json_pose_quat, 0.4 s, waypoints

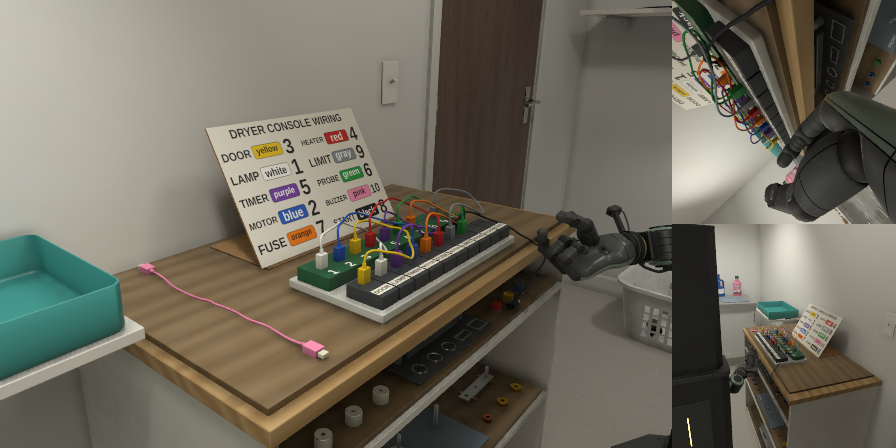R 327 -349 944, 70 -31 64, 43 -53 -73, 11, tips 19 35 149, 21 78 150, 8 52 90, -13 48 80. Base. Camera 1303 -68 1267, -74 -59 -32, -63 78 0
{"arm": {"position": [0.327, -0.349, 0.944], "rotation": [0.370, -0.285, 0.313, -0.827], "gripper": 0.011, "thumb": [0.019, 0.035, 0.149], "index": [0.021, 0.078, 0.150], "middle": [0.008, 0.052, 0.090], "ring": [-0.013, 0.048, 0.080]}, "base": [0.000, 0.000, 0.000]}

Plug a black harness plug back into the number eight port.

{"arm": {"position": [0.306, -0.346, 0.920], "rotation": [0.476, -0.076, 0.392, -0.784], "index": [0.020, 0.078, 0.150]}}
